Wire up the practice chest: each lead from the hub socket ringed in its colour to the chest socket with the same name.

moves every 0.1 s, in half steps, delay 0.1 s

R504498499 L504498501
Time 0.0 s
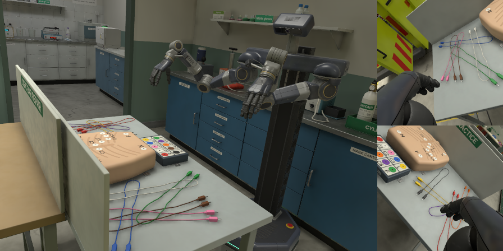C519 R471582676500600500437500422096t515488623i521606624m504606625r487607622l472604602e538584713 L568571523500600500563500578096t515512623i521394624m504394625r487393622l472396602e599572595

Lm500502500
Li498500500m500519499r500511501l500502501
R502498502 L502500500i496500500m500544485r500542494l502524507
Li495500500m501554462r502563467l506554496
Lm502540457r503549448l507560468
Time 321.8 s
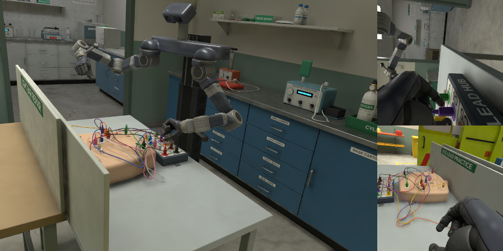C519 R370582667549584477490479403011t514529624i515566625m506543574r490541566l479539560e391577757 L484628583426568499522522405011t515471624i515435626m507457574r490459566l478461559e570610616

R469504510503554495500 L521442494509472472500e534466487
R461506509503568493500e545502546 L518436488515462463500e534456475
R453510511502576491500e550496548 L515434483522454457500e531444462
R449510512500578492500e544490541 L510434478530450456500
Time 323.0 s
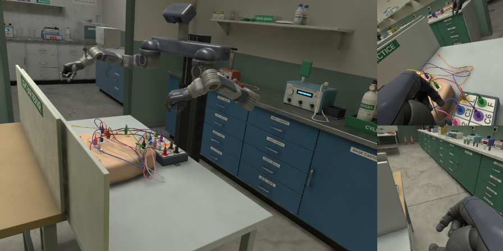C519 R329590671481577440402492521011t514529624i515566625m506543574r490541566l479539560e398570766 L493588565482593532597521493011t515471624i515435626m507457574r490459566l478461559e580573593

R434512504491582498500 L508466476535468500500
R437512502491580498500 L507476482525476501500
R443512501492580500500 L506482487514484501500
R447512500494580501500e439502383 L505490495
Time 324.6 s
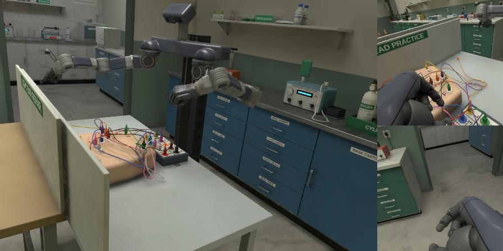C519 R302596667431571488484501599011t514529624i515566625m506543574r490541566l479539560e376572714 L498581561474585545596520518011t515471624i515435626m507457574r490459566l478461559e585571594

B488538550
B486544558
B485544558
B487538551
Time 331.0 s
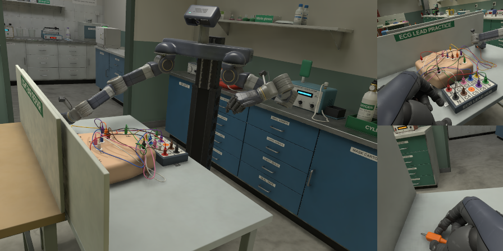C519 R339638606434571474464500593002t515534624i516557625m507544564r490541557l479541552e408589666 L555581555463585538589521541011t515471624i515435626m507457574r490459566l478461559e631571608

R540412517501490496500t503512496i502488495e474478548
R544412520508468486500t503514495i503486494r500502499e471474571
R548416515512450479500t503517494i503484493e472468580
R552422506518440476500t503519493i503482492r500501500e477462572
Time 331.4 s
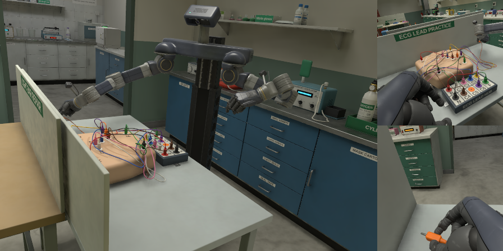C519 R347622609441574469454500589002t516534623i517557625m507545563r490542556l478542551e403584676 L555581555463585538589521540011t515471624i515435626m507457574r490459566l478461559e631571608

R557428498520436478500t503521492i503479491e482458554
R561436489523436479500t503522491i503478490e485456537
R566442483525438481500e488456521
R571450478528438485500t503519493i504481492e489456508
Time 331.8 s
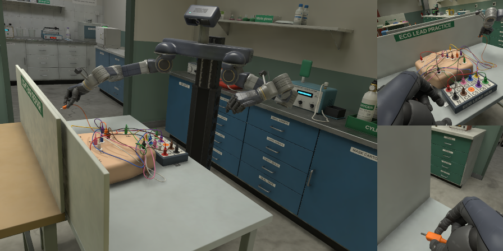C519 R362605608475589461416499554001t516535623i516557625m507545563r490543556l478542551e398573690 L555581555463585538589521541011t515471624i515435626m507457574r490459566l478461559e631571608

R579458477526440489500t503520492i504479491e491460498
R587466475527442493500t502514495i501485494m500501499e493464485
R594472472528444495500t503507498i497491496e495468472
R598478471526446497500t504507498i500491497e497466462
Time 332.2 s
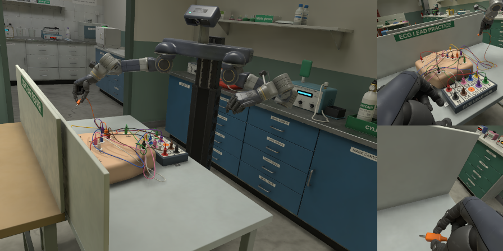C519 R381597603496597475401499512002t515535623i516557625m507545563r490543556l478542551e397565687 L555581555463585538589521540011t515471624i515435626m507457574r490459566l478461559e631571608

R600482471525448501500t504510497i502490496e498470458
R605488472523450504500t502510497e504474444
R608490469523452504500e507474438
R608494469522454506500e511474431
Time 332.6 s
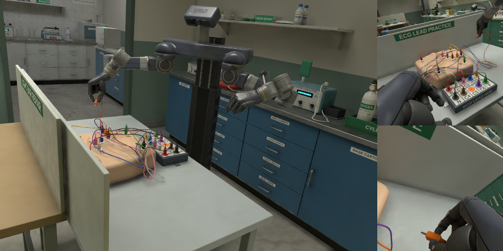C519 R401594597501600491403499477003t517534623i516557625m507546562r490543556l478542551e397560679 L555581555463585538589521540011t515471624i515435626m507457574r490459566l478461559e631571608

R611498471520454508500t501509497i501491497e517460426 Le500500498
R613500471518456511500e524452422
R613498471516456511500t501512496i501489496e535458416
R611500473517454513500t501514496i502486495e539472417
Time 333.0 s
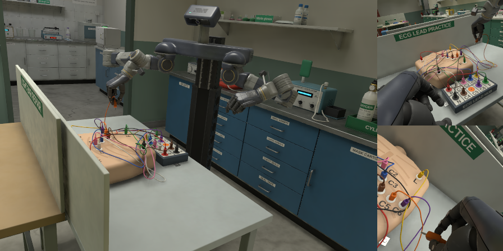C519 R428594590493599508419499442003t517534623i516558625m507546562r490543556l478542551e403549658 L555581555463585538589521540011t515471624i515435626m507457574r490459566l478461559e631571608

R609502475517450515500t501512496i502487495e549480415
R607504476515448517500t501508498i501491497e556482418
R605506476514448520500e559484424
R602506479512444522500e562486431
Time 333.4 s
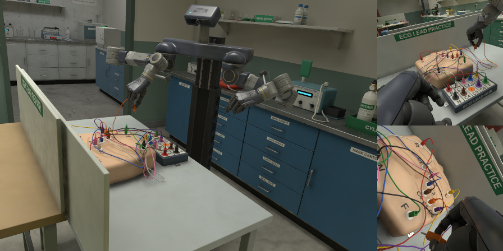C519 R449594584478596515442500418002t517534623i516558625m507546562r490543556l478542551e411546645 L555581555463585538589521540011t515471624i515435626m507457574r490459566l478461559e631571608

R598510482509442527500e562486440
R592512483506438529500e558484450
R585518486504436530500t501510497i502490497e551490460
R574526492500434531500t501512496i502488496e543496470
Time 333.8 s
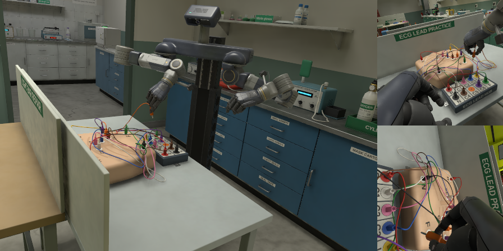C519 R470596579454588507484500401003t516534624i516558625m507546562r490543556l478542551e425542631 L555581555463585538589521541011t515471624i515435626m507457574r490459566l478461559e631571608

R564540496495434529500t501515495i502485494e528510478
R555560498493436528500t502517494i503483493e521528482
R543576500492448522500t502519493i504481492e521536482
R529584501494472511500t502521492i504479491e523540481
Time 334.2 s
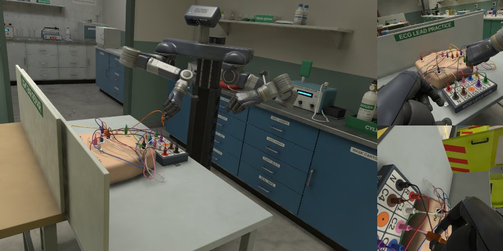C519 R484605576437575478533500405002t516534624i516557625m507546562r490543556l478542551e432544625 L555581555463585538589521540011t515471624i515435626m507457574r490459566l478461559e631571608

R516580501499488504500t502522491i502477489
R506564501500496500500t503519493i500479491
R500540502t504517494i502482493
R498518502t504509497i500489496r500500499
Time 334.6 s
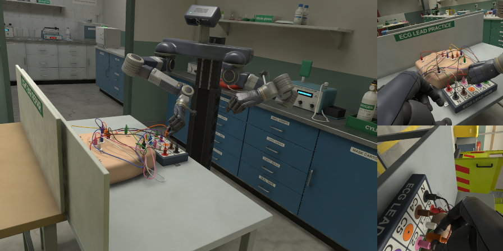C519 R488622575437570468546501411001t514535623i518557625m507546562r490543556l478542551e437553622 L555581555463585538589521541011t515471624i515435626m507457574r490459566l478461559e631571608

Ri499491496
hold
Ri501491497
hold
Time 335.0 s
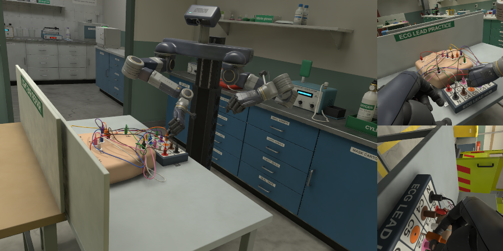C519 R488624575437571468545500411002t517534623i516558625m507546562r490543555l478542551e437555622 L555581555463585538589521540011t515471624i515435626m507457574r490459566l478461559e631571608

Rt501509498
hold
R499498504
hold
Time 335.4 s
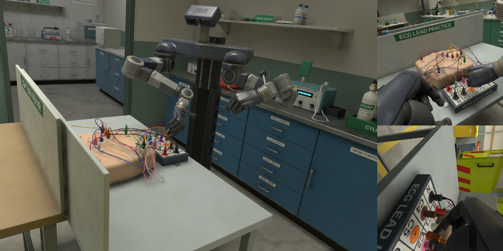C519 R488624575437571468545500411002t517534624i516558625m507546562r490543555l478542551e437555622 L555581555463585538589521541011t515471624i515435626m507457574r490459566l478461559e631571608

R498498502
hold
R498500502500500502500
R500502502510500510500
R502506502517500517500t500509497i502489496
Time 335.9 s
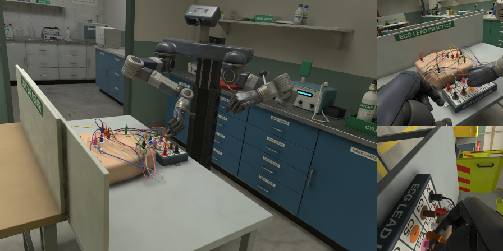C519 R488624575436570469545502411002t517535624i516558625m507546562r490543555l478542551e438555621 L555581555463585538589521541011t515471624i515435626m507457574r490459566l478461559e631571608

R502508502515500514500
R501508504
R499510504
R498510502e507504497
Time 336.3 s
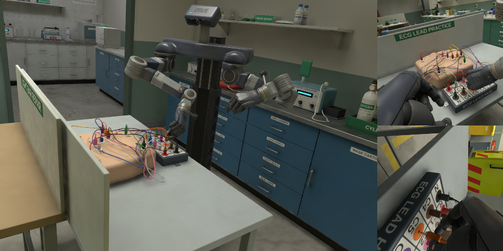C519 R488626575430567475545513412003t517534624i516558625m507546562r490543555l478542551e441555620 L555581555463585538589521541011t515471624i515435626m507457574r490459566l478461559e631571608

R500506502e506500497
R500502502
hold
hold
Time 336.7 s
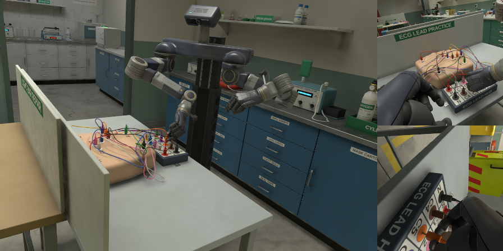C519 R489627575431567475545513412003t516534624i516557625m507546562r490543555l478542551e441555619 L555581555463585538589521540011t515471624i515435626m507457574r490459566l478461559e631571608

R497506505493500497500
R497512507489500494500t501512496i502488496
R495514507489500494500t501515495i502485494
R495516507489500494500t503518494i503482493
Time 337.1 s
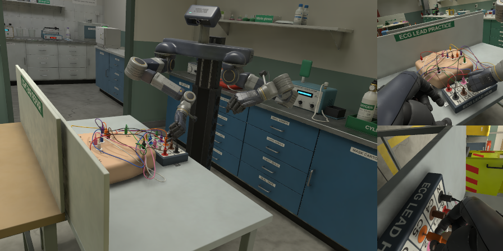C519 R488628575432568471545507411002t515534624i516558625m507546562r490543555l478542551e440557620 L555581555463585538589521540011t515471624i515435626m507457574r490459566l478461559e631571608

R495516507487500494500t503520492i504479491
R495518507489500494500t505522491i504477490
R493520507491502494500t506524490i505475488
R493522507491502494500t507523490
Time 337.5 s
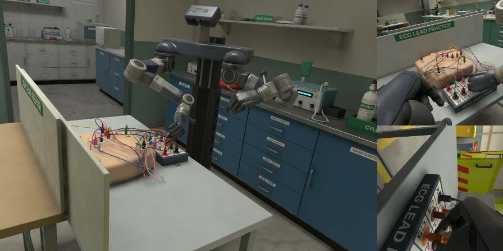C519 R489630575435567465545498411001t512536623i516558625m507546562r490543555l478542551e440559620 L555581555463585538589521540011t515471624i515435626m507457574r490459566l478461559e631571608

R493526507493500493500t506523490i504474487
R493520507493500495500e498508500
R493520507497500496500e502504500
Re498510502
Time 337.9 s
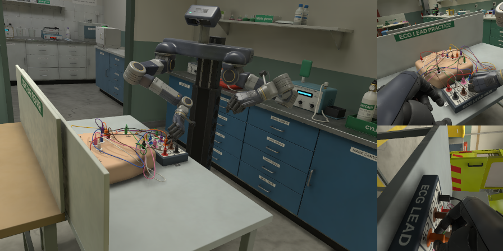C519 R488632576438567459545488411000t509538622i517558625m507546562r490543555l478542551e439562621 L555581555463585538589521540011t515471624i515435626m507457574r490459566l478461559e631571608

hold
hold
R496508503t507516494i503479491
R498502502t502506499i501493498
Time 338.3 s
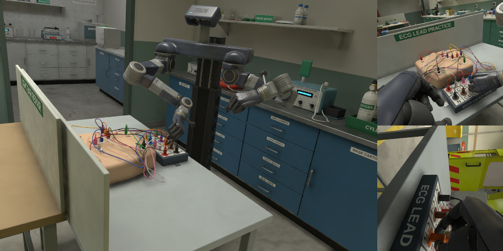C519 R488632576438567459545487411000t509538622i517558625m507546562r490543555l478542551e439562621 L555581555463585538589521540011t515471624i515435626m507457574r490459566l478461559e631571608

R498500502t500499500i500501500
R498498502t500498500i500502500
Rt500497500i500503500
Rt500497500i500503500
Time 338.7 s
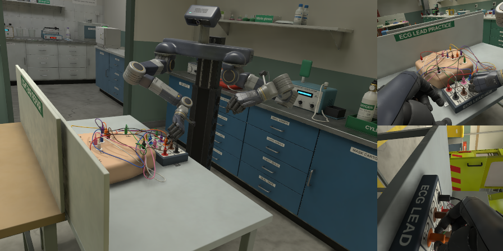C519 R488631576438568460545489411003t509535622i517560626m507546562r490543555l478542551e439562621 L555581555463585538589521541011t515471624i515435626m507457574r490459566l478461559e631571608

hold
Rt502498501i499502500m500499504r500498504l500499503
Rt504497502i499502500m500499506r500499503
Rt505497502m500500506r500498507l501498506
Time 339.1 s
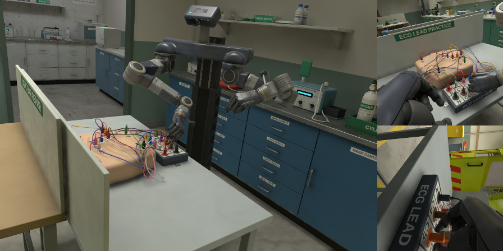C519 R488631576438568460545489411008t510532623i516564626m507545564r490542557l478541552e439562621 L555581555463585538589521540011t515471624i515435626m507457574r490459566l478461559e631571608

R500496502i499501500m500498505r500499504l500499503
R506478509t502499500m500499504
R513458516t501499500m500499504r500500502l500500502e507474495
R514434520503500493500t501499500
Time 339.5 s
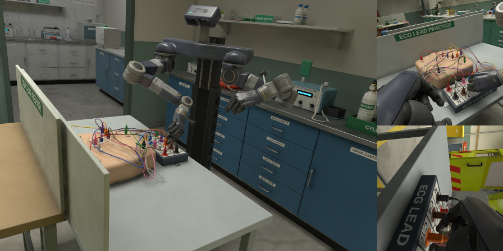C519 R489628577438568460545489411010t514529624i515565626m507543571r490541562l478540556e439559620 L555581555463585538589521541011t515471624i515435626m507457574r490459566l478461559e631571608

R510414522506502487500m499500502r500500502
R497396525510502478500m499500502r500500502l501500502e445446531
R482386526513502469500e424442551
R468384524513502463500r500500502e406446575
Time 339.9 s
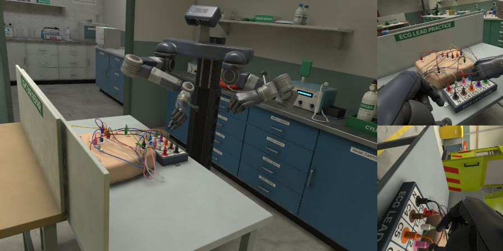C519 R491612581445575464543488410011t515529624i515565626m506543573r490541565l478539558e433551624 L555581555463585538589521541011t515471624i515435626m507457574r490459566l478461559e631571608

R458386524513500463500
R442396529513500461500
R429408534515502459500
R414426541515502459500
